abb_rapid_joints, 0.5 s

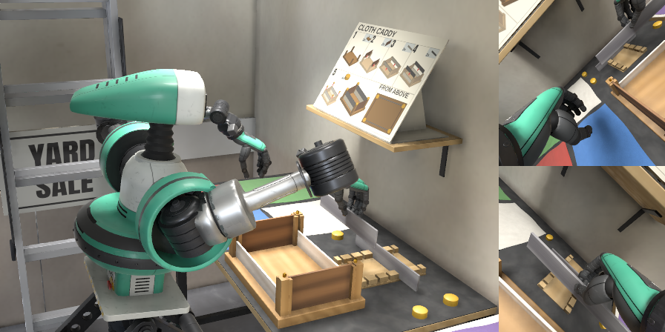R joints 124 20 -117 96 -109 51 -105, 578 29 1003, 10 5 -99, 97 22 11, 0, tips 17 40 123, 20 56 126, 5 52 124, -13 48 121, -28 51 109. L joints 92 97 -73 129 83 -65 25, 428 327 1028, 0 0 -100, -98 18 0, 30, tips 15 -25 125, 21 -70 126, 4 -70 125, -13 -69 121, -28 -72 109. Torso joints 241. Base. Camera -269 -1227 1660, 38 86 -34, 92 -40 2
T_ROB_R: MoveAbsJ [123.7,20.0,-116.5,95.6,-109.2,51.0,-104.7], vmax, fine, tool0;
T_ROB_R: g_MoveTo 0.0;
T_ROB_R: Set_thumb [17.1,39.9,122.9];
T_ROB_R: Set_index [19.9,55.6,125.6];
T_ROB_R: Set_middle [5.1,52.3,124.5];
T_ROB_R: Set_ring [-12.6,48.2,120.8];
T_ROB_R: Set_little [-27.7,51.5,109.3];
T_ROB_L: MoveAbsJ [92.1,96.5,-72.7,129.3,82.9,-65.2,25.2], vmax, fine, tool0;
T_ROB_L: g_MoveTo 30.0;
T_ROB_L: Set_thumb [15.5,-24.6,124.7];
T_ROB_L: Set_index [20.8,-69.6,126.1];
T_ROB_L: Set_middle [3.7,-69.5,125.5];
T_ROB_L: Set_ring [-12.5,-69.5,121.5];
T_ROB_L: Set_little [-27.9,-71.9,109.2];
Set_torso [241.3];
Set_base [0.0,0.0,0.0];

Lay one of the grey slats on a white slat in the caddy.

T_ROB_R: MoveAbsJ [129.0,22.9,-116.2,112.5,-114.1,56.6,-91.0], vmax, fine, tool0;
T_ROB_R: Set_thumb [18.2,72.0,105.9];
T_ROB_R: Set_index [19.3,32.4,114.4];
T_ROB_R: Set_middle [4.8,42.1,118.6];
T_ROB_R: Set_ring [-11.6,44.9,118.6];
T_ROB_R: Set_little [-27.7,52.2,109.3];
T_ROB_L: MoveAbsJ [92.1,96.5,-72.8,129.3,82.8,-65.1,25.3], vmax, fine, tool0;
T_ROB_L: g_MoveTo 30.4;
T_ROB_L: Set_thumb [15.5,-24.8,124.7];
T_ROB_L: Set_index [20.7,-69.7,126.1];
T_ROB_L: Set_middle [3.7,-69.7,125.5];
T_ROB_L: Set_ring [-12.5,-69.4,121.4];
T_ROB_L: Set_little [-27.9,-71.1,109.4];
